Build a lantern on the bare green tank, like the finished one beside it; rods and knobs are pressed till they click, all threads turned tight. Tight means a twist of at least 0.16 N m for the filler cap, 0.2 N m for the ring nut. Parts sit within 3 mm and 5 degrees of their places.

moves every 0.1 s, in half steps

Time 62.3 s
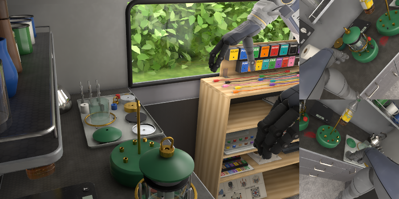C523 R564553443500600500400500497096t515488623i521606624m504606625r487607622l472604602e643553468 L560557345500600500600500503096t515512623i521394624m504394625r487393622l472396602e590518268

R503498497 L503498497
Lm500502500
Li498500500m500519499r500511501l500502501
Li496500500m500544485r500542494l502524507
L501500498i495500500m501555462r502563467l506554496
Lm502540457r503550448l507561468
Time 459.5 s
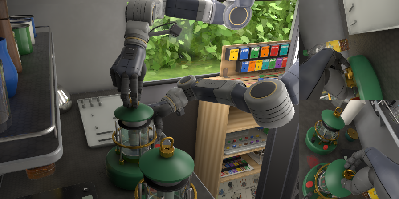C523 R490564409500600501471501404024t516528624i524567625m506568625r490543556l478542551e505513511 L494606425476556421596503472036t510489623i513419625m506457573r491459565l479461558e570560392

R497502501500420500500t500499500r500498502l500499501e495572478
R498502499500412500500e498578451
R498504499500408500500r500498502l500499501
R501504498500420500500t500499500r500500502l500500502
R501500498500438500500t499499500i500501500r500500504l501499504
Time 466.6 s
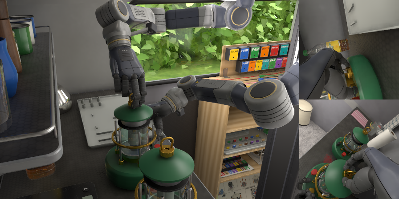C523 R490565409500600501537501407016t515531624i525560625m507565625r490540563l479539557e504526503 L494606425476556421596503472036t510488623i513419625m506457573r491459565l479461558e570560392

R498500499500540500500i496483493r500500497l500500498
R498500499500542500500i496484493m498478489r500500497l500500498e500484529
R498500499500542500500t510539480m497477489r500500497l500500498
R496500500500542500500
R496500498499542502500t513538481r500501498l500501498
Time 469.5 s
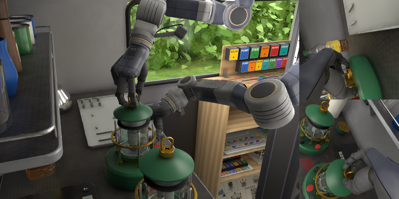C523 R490565409500600500450500413019t513531624i527562625m502567626r490543556l478542551e505513511 L494606425475556421596503472036t510489623i513419625m506457573r491459565l479461558e570560392

Rt501494500i500505500m500504500r500499501l500500501
Rt501494500i499505500m502504499r500498504l501498503
Rt501496501i498504501m503503500r500499503l501498506
Rt501499501m503499500r500499506l500499503
R500502500501498498500i498501500m503497500l501498503
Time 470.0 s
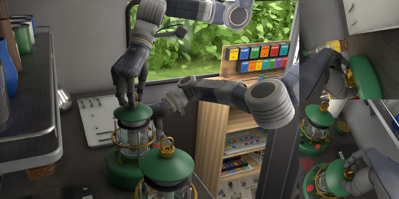C523 R490565409500600501450500413029t514525624i525568626m505570625r490541561l478540556e505512511 L494606425475556421596503472036t510488623i513418625m506457573r491459565l479461558e570560392

R500502500501490498500l501498503
R496500498500476500500i499500500r500500502
R496500498500460500500r500500502
R498500499500440500500r500500502l500501501e498538499
R497500501500428500500
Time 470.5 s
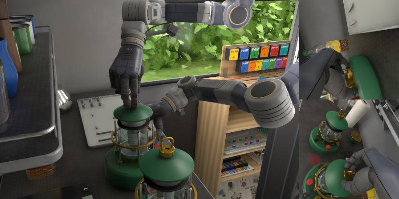C523 R490564409500600501486501401028t515525625i524568625m506568625r490541565l479539559e504519511 L494606425475556421596503472036t510489623i513419625m506457573r491459565l479461558e570560392

R498502499498436499500r500499501
R499502497498450499500l500500501
R498500499500470500500
R500500500
hold
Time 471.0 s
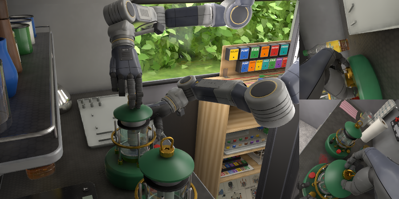C523 R490565409501600500518500402028t515525625i524568625m506568625r490540566l478539560e504525506 L494606425475556421596503472036t510489623i513419625m506457573r491459565l479461558e570560392

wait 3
R498500499
hold
R498502499
hold
hold
R500500500
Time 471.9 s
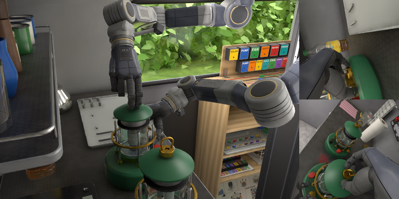C523 R489565409500600501517500402028t515525625i524568625m506568625r490540566l478539560e504525506 L494606425475556421596503472036t510489623i513419625m506457573r491459565l479461558e570560392

R500500500500502500500t500506500i500495500m500495500e499492502
R500500500500504500500
Rt500506500i500494500m500495500
R500500500500498500500t501500500m500500499
Rt502516495i499492498m500492497r500500499l500500499
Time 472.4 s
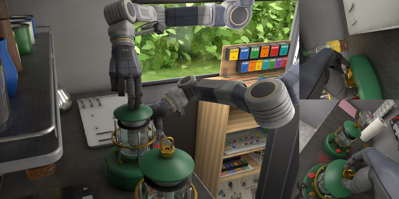C523 R489565409500600501516500401021t515528625i524564626m506565626r490540566l478539560e504524507 L494606425475556421596503472036t510489623i513419625m506457573r491459565l479461558e570560392

R500500500500502500500t504531487i498485494m499485493r500500497l501500497
R500500500500512500500t504536484i497482493m499482493
R500500500500524500500t503529488i497486495m499486494r500500497l501501497
R498498499500532500500t502531486i497485494m499484493r500500497l501500497
R498500499500534500500t501527489i498487495m499485494r500500497l501500498
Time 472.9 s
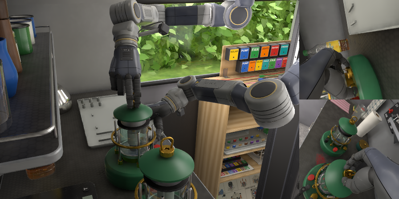C523 R490565409501600501504500400016t516532624i524562625m506564625r490540562l479540556e504523509 L494606425475556421596503472036t510488623i513418625m506457573r491459565l479461558e570560392

R498500499499536502500t503531486i498485494m499483492r500500497l500500498e500474513
R496498500501536503500t505535484i497485494m499481491r500500497l500500498
R496498500502536501500t508538480i497484493m499479489l500500498
R496498500500536500500t509538481m500478489r500501498l500501498
R495498502500536500500t510537481m501477489e503466499
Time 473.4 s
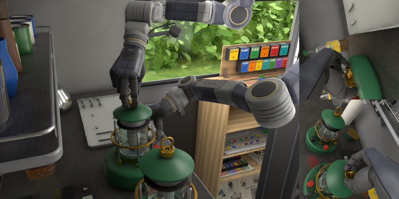C523 R490565409500600501468501405015t510533623i524559624m505566625r491540558l479540552e505516511 L494606425475556421596503472036t510489623i513418625m506457573r491459565l479461558e570560392

R495498502500538500500t511537481
R495498502500530500500r499501499l500501499
hold
R495498502502504501500t514537481i496486494m495475488r499501499l500501499
hold
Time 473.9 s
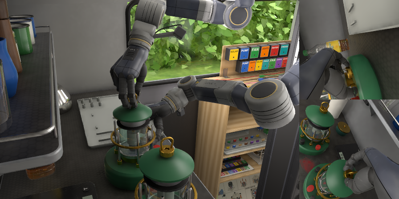C523 R490565408501600500451500413014t508533623i524559624m510566625r490541556l478541551e505511510 L494606425475556421596503472036t510489623i513418625m506457573r491459565l479461558e570560392

Rt516537481r500502499
hold
hold
R499500502500500500500t517538480m494475487
hold
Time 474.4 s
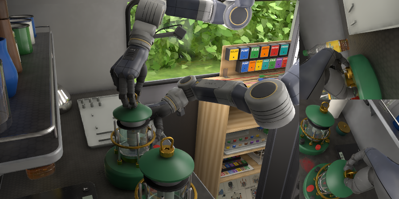C523 R490565408500600500451500413015t510533623i523559624m511566625r490543556l478542551e505511510 L494606425475556421596503472036t510489623i513418625m506457573r491459565l479461558e570560392

hold
hold
R500500500500500500500t515538479m493474486
hold
hold
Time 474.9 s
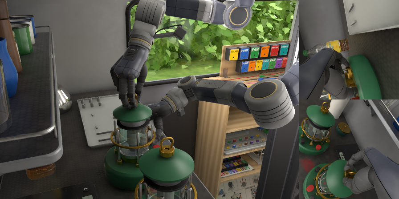C523 R490565408500600500452500412015t513532624i523559624m509566625r490543556l478542551e505512510 L494606425475556421596503472036t510489623i513418625m506457573r491459565l479461558e570560392

hold
Rt503523489i499493497m497482492
Rt492489505i501502502m501506503
Rt490479507i501506503m502514506
Rt489477506i501506502m502513504
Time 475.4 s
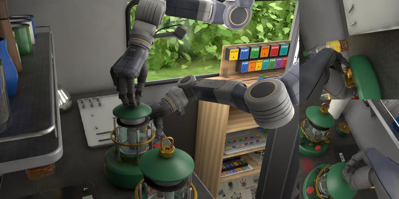C523 R490565408500600500451500413000t525548618i522558624m508559623r490543556l478542551e505512510 L494606426475556421596503472036t509488623i513418625m506457573r491459565l479461558e570560392

Rt490483503i501506500m501507500
Rt492487502i500506500m501505500
Rt497493501i500504500m499504500r500499502l500499501
Rt500497501i500503501m498500500r500498506l501498505
Ri501502500m497497500r500499505l500498504
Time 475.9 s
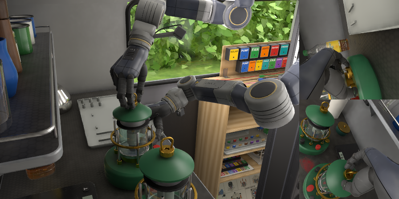C523 R490565409500600500451500413030t514524624i523567625m508572625r490542558l478540552e505512510 L494606425475556421596503472037t510489623i513418625m506457573r491459565l479461558e570560392

R497500501t501501501m498497500r500497504l501498504
R495498502502494501500r500498504l500499505
R495500502502478501500
R497500501500460500500
R498500499501442498500r500501501
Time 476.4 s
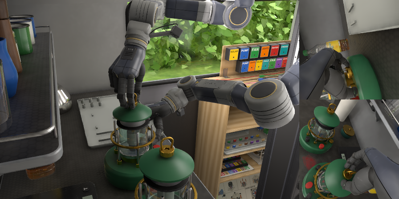C523 R489565409500600501466501406028t515525625i524568625m506569625r490539564l478539559e505515511 L494606425475556421596503472037t510489623i513418625m506457573r491459565l479461558e570560392

R498500499501428498500r500501501e497548483
R498502499498430499500r500501501
R498500499497444501500e499526473
R501500498499466502500r500500501
hold
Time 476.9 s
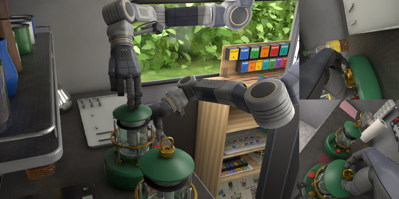C523 R489565409500600500520500402028t515525625i524568625m506569625r490540566l478539560e504524506 L494606425475556421596503472037t510489623i513418625m506457573r491459565l479461558e570560392

R500502500500498500500
hold
Rt500504500i500499501m500497500
R500500500502502501500t500506500i500491501m500495500
R500500500502504501500t500506500i500495500m500495500
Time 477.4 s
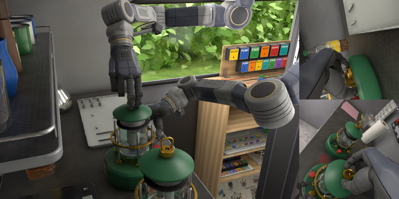C523 R489565409500600500520500402023t515528625i524566626m506566626r490540566l478539560e504524506 L494606425475556421596503472037t510489623i513418625m506457573r491459565l479461558e570560392

R500500500500502500500t500503500i500493500m500497500
R500500500500498500500t502514495i499493497m500494497r500500499l501501499
Rt503529489i497486495m499487494r500500497l501501498
R500500500500504500500t506541479i496479491m499481490l501500497
R500500500500516500500r500500497l501500497
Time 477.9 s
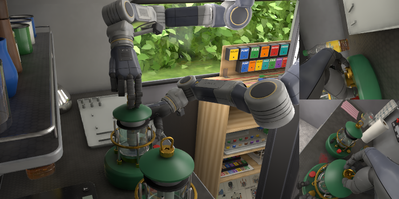C523 R489565409500600501519501402017t514531624i524563626m506564625r490540564l479539558e504524506 L494606425475556421596503472037t510489623i513418625m506457573r491459565l479461558e570560392

R498498499500530500500t507540480i497478491m499480491r500500497e500484515
R499498497500536500500r500500497l500500498
R501498498500536500500i495479491r500500497l500500498
R498498499500538500500t511539480i494483493m499479490r500500497l500500498
R496498498500538500500e501470507
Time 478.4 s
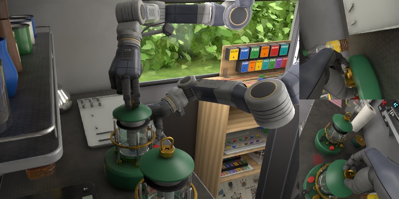C523 R490565409501600501487501401015t509532624i525559625m506565625r490540559l479539554e504520511 L494606425475556421596503472037t510489623i513418625m506457573r491459565l479461558e570560392

R494500499499538502500t514539480i496484493r500501498l500501498
R493500501501538503500t507536482i497487494m500478489
R493500501502540501500
R495500502500538500500t507536481m499476488r499501499l500501499e503466493
R494500504500526500500
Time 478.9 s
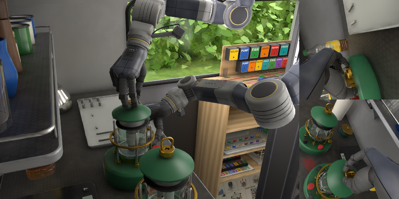C523 R490565408500600500457501410013t514534623i525556624m509567626r490541558l479540552e505511510 L494606425475556421596503472037t510489623i513417625m506457573r491459565l479461558e570560392

hold
Rt505535482i496489495m492472487r500501499l500501499
R493498506502502501500t499527486i497489495m493473487
Rt498520489m495485493r500502499
R497502507t499514493i498485494m499493497
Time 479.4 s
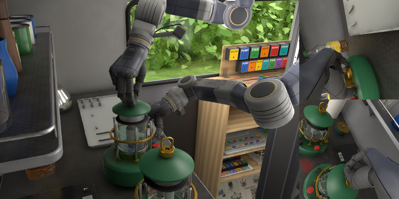C523 R489564408500600500450500413000t519552617i522556624m505551620r490542556l478542551e505510510 L494606426475556421596503472037t509489623i513417625m506457573r491459565l479461558e570560392

Rt496483507i501502501m501509505r500498507l501498506
Rt496483507i501502501m501509506
Rt495481507m500509505
Rt494482505i501500500r500500502
Rt493485503r500500502l500500502
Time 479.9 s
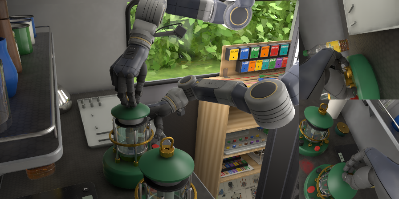C523 R490564408500600500450500413004t520541623i523559625m507562627r490540563l479540557e505510509 L494606425475556421596503472037t509488623i513416625m506457573r491459565l479461558e570560392

Rt491485502m500498499r500500502
R500498500500500500500m499492497r500500502 L498500504500500500500
Rt500503499m499491496r500500502l500499501
Rt503508499m499491496
Rt503508499m499491496 Lt504499501
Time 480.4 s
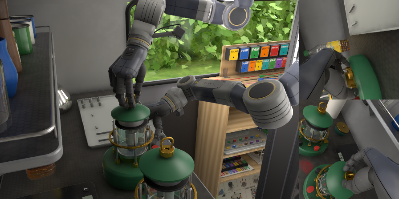C523 R489564407500600500450500414019t512527625i524559625m506564627r490540566l478539559e505510509 L493606425475556421596503472039t511491624i514417626m506457573r491459565l479461558e570560392

Rt503509499m499490496l501500501
Rt503498499i500510500m500500496 L506500501502500496500i501499500
Rt502487498i500518500m500510496 L512492499503500493500t504501500i501498500m500500501r500501501
R503498503500498500500t500481498i500518500m500514496 L512478497503500493500t503503500i501498500l500500501
R504498502500496500500t499486499m500514499 L508462497t501503500i500498500m500500501
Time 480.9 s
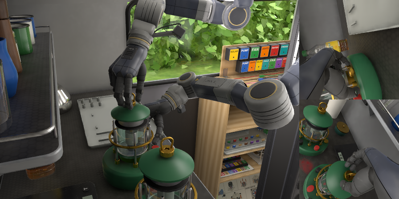C523 R489564408500600500450500413040t516519624i524575625m506573623r490540566l479539560e505510510 L495603425477558422596500472040t515491624i515415626m506457573r491460565l479461559e570559391

Rt499495500m500507501 L508450506i500498500
R503500497500502500500m500502502 L517444516
R503496499 L531434519509498504500
R504486500m500499501 L547428508528496511500e511494466
R504474500 L559438487542496515500e535508437
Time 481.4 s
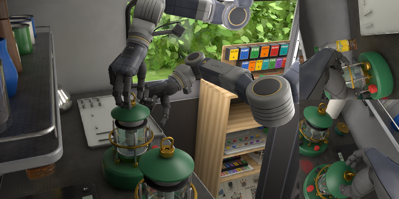C523 R489563408501600500450500413050t515514624i524579625m506580625r490540566l479539560e505509510 L501587429476565428596506473043t515493624i515413626m506457574r491460566l479461559e570556387

R505464498 L568458463547498517500e566530418
R503458497 L568480443548498520500e598546411
R503456499 L562498436545500521500e626552413
R505458502500502500500 L555510437544504520500e641538417
R514460513499502502500 L549516441539506520500e643506418
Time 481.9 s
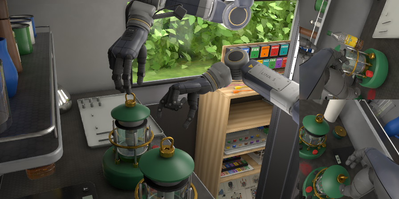C523 R489553408500600500450500413050t515514624i524579625m506579625r490540566l479539560e506504510 L516583417463583458593532481043t515493624i515413626m506457574r491460566l479461559e599567363

R522462523497504503500 L546522442537506519500e641472417
R537468543490510507500 L544530437539510520500e652452429
R551478561486516511500e508514570 L543538434540512523500e663456456
R558486566483518512500e503548570 L544544439537512521500e666496508
R556494565483518512500e504556559 L538548447531514519500e651538554
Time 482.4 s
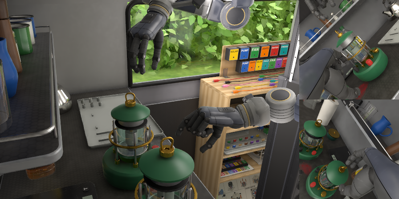C523 R500544420492599490441487420050t515514624i524579625m506579625r490540566l479539560e509504525 L529592400441581497581558490043t515493624i515413626m506457574r491460566l479461559e643560351

R548502557486516511500e507540547 L526544463521510512500e601546564
R539508549490514508500 L516538479
R532514537493510506500 L507522490502502501500
R523516526496506505500 L502508496
R513510515
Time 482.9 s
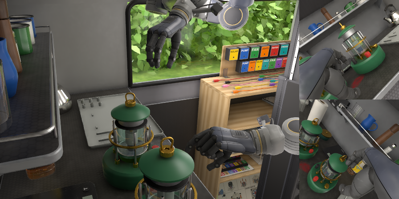C523 R510546432482597481434474429050t515514624i524579625m506579625r490540566l479539560e511511535 L533600395437577508577564492043t515493624i515413626m506457574r491460566l479461559e658568362

R506502505
R504500502500500500500
hold
hold
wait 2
R504498502 L500500500
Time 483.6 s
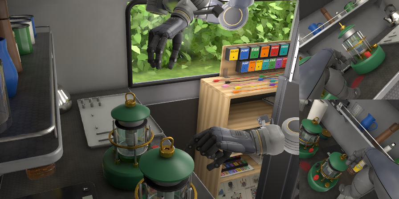C523 R510547433482597481434474430050t515514624i524579625m506579625r490540566l479539560e511511536 L532600395437577508577564492043t515493624i515413626m506457574r491460566l479461559e658568362

hold
R504498502
hold
hold
hold
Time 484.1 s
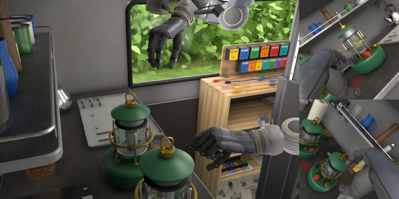C523 R510547433482597481434474430050t515514624i524579625m506579625r490540566l479539560e511511536 L532600395437577508577564492043t515493624i515413626m506457574r491460566l479461559e658568362

hold
hold
hold
hold
hold
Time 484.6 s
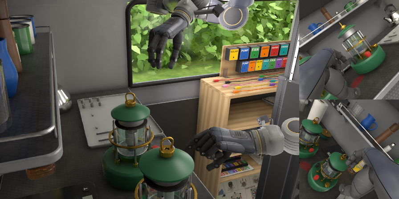C523 R510547433482597481434474430050t515514624i524579625m506579625r490540566l479539560e511511536 L532600395437577508577564492043t515493624i515413626m506457574r491460566l479461559e658568362

done
